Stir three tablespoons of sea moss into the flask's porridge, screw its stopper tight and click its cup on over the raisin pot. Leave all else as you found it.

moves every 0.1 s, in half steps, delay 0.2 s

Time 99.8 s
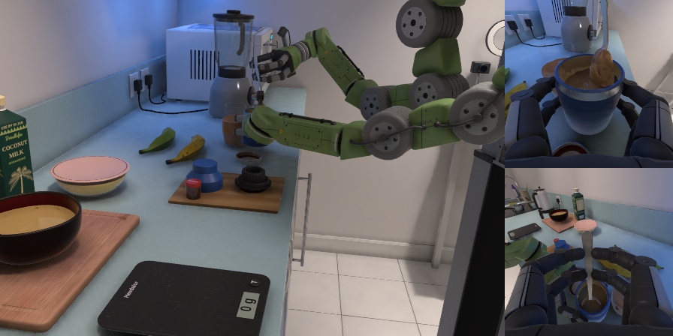C520 R505553584426531441438504579007t518488630i518511630m482510631r482490631e590566563 L506591586495527596600500505076t519546646i518454646m482453647r482548647e573564482

R461544482
R472534504
R496504526
R523476536
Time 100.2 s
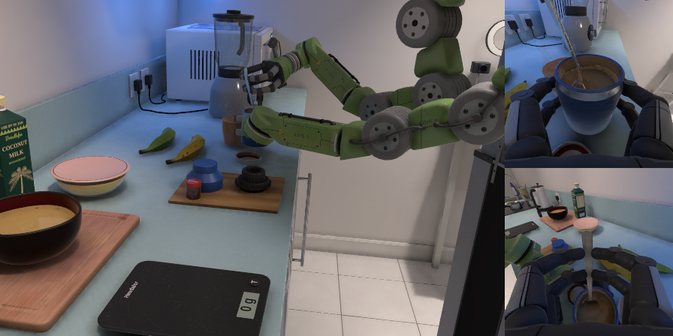C520 R496562579426531440438504578007t518488630i518511630m482510631r482489631e589570561 L506591586495527596600500506076t519546646i518454646m482453647r482548647e573564482

R542454531
R548446515
R534464490
R512490469
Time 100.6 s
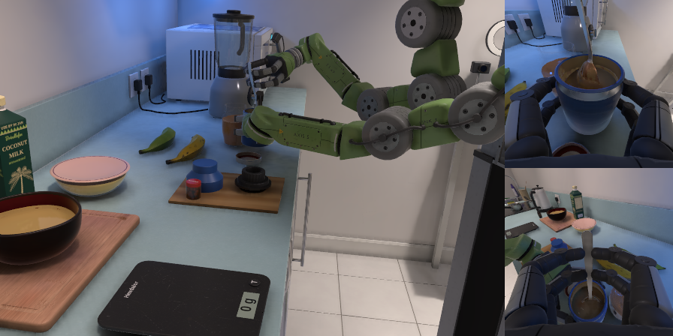C520 R502556586426531440438504579007t518488630i518511630m482510631r482490631e588568564 L506591587495527596600500505076t519546646i518454646m482453647r482548647e573564482

R485520459
R467536464
R477514491
R500478517500500503500
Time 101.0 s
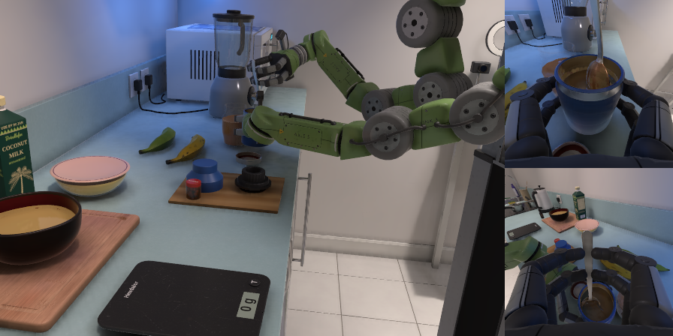C520 R502557579426531440438504579007t518488630i518511630m482510631r482490631e590568561 L506591586495527596600500505076t519546646i518454646m482453647r482548647e573564482

R520460527493500510500
R533456526486500519500
R543456526480500528500
R548458530475500534500
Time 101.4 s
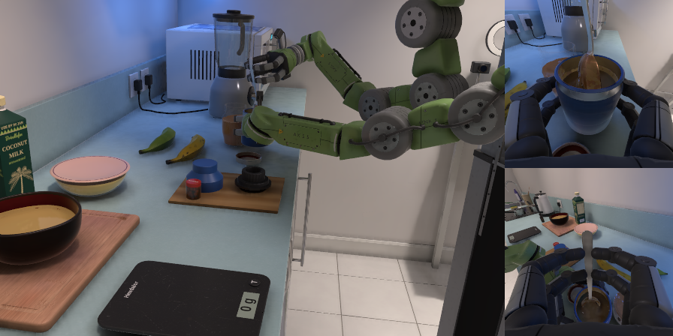C520 R502553583425525439438504578007t518488630i518511630m482510631r482490631e589567562 L506591586495527596600500505076t519546646i518454646m482453647r482548647e573564482

R551468535469500539500
R553480536468500541500
R548492532472500539500
R538502525478500531500
